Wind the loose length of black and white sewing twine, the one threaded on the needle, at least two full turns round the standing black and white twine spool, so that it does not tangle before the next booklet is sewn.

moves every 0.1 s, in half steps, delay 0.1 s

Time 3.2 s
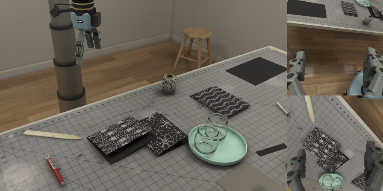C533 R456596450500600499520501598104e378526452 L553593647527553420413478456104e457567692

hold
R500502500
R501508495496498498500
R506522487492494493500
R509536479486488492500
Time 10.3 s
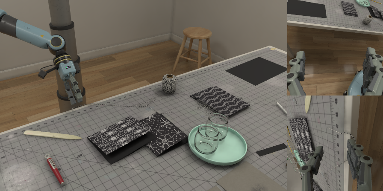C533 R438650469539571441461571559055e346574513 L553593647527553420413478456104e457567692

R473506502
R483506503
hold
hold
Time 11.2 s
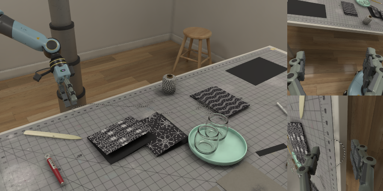C533 R432657471539571441461571559062e344574516 L553593647527553420413478456104e457567692

R509518488
R506512487501500502460
R506504490500500500460
R504496495500500500460
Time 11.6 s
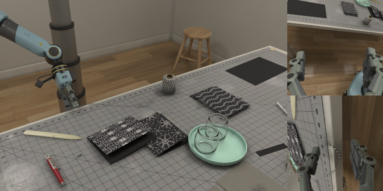C533 R434662469539571441461571559058e347576516 L553593647527553420413478456104e457567692

R502496499500500500460
R500498500500500500466
hold
hold
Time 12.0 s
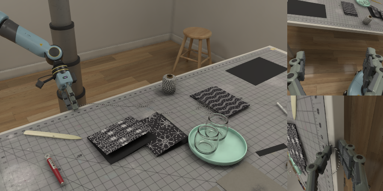C533 R434661469539571441461571559015e348576516 L553593647527553420413478456104e457567692

hold
hold
hold
hold
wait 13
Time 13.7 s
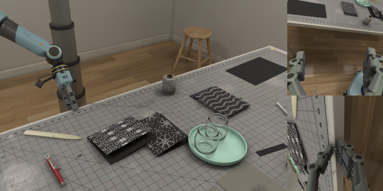C533 R434661469539571441460571559010e347576516 L553593647527553420413478456104e457567692

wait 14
R499500498
R498496501
R497496502
R497496502
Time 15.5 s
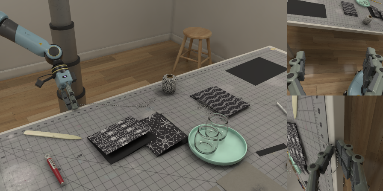C533 R434661469539571441460571558006e347576516 L553593647527553420413478456104e457567692

R498498501
hold
hold
hold
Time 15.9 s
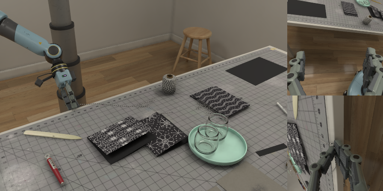C533 R433660470539571441461571559000e346575516 L553593647527553420413478456104e458567692

hold
hold
hold
hold
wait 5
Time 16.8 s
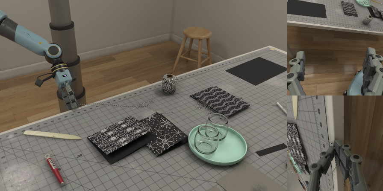C533 R433660470539571441461571559000e346575516 L553593647527553420413478456104e457567692

hold
hold
hold
hold
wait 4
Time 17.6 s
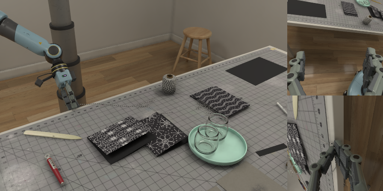C533 R433660470539571441461571559000e346575516 L553593647527553420413478456104e457567692

hold
hold
hold
hold
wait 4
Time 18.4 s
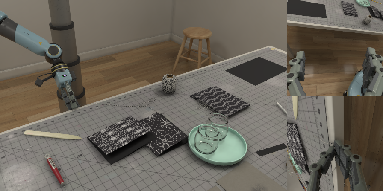C533 R433660470539571441461571559000e346575516 L553593647527553420413478456104e457567692

hold
hold
hold
hold
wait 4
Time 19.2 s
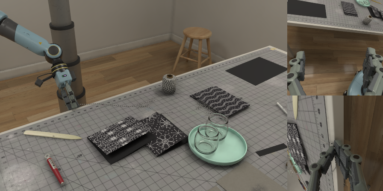C533 R433660470539571441461571559000e346575516 L553593647527553420413478456104e457567692

hold
hold
hold
hold
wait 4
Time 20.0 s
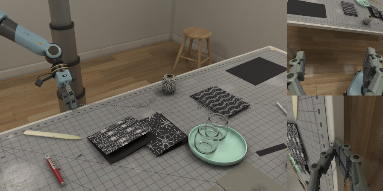C533 R433660470539571441461571559000e346575516 L553593647527553420413478456104e457567692

hold
hold
hold
hold
hold
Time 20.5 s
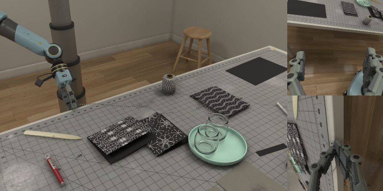C533 R433660470539571441461571559000e346575516 L553593647527553420413478456104e457567692

hold
hold
hold
hold
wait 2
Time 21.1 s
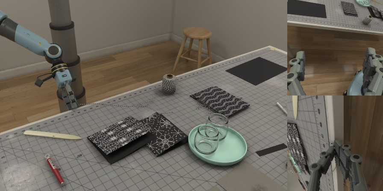C533 R433660470539571441461571559000e346575516 L553593647527553420413478456104e457567692

hold
hold
hold
hold
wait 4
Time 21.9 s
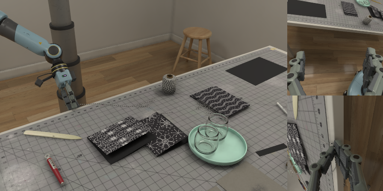C533 R433660470539571441461571559000e346575516 L553593647527553420413478456104e457567692

hold
hold
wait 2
R505478504500498500500
R515454510500496500500
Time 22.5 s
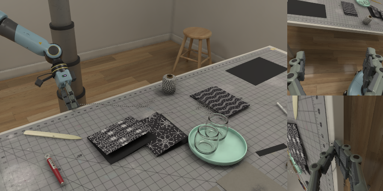C533 R433660470539571441461571559000e346575516 L553593647527553420413478456104e457567692

R541440511500494500500
R568436510500494500500
R588444509500494500500
R598458510500494500500
